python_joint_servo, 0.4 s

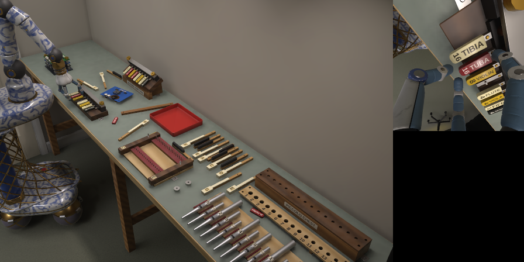R joints 36 0 -7 145 1 28 14, 269 -192 54, 9 -8 -99, 54 -84 11, 55, tips 0 -19 146, 61 35 148, -15 9 147. Torso joints 510. Base. Camera -274 -2200 1153, 47 67 -57, 81 -58 -2
arm.servo_j([0.621, 0.005, -0.128, 2.523, 0.014, 0.494, 0.238])
arm.gripper.move(0.055)
arm.move_thumb(0.000, -0.019, 0.146)
arm.move_index(0.061, 0.035, 0.148)
arm.move_middle(-0.015, 0.009, 0.147)
torso.move(0.510)
base.move(0.000, 0.000, 0.000)

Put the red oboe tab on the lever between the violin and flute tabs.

arm.servo_j([0.619, -0.029, -0.128, 2.513, 0.004, 0.538, 0.247])
arm.gripper.move(0.056)
arm.move_index(0.060, 0.035, 0.147)
arm.move_middle(-0.016, 0.009, 0.147)
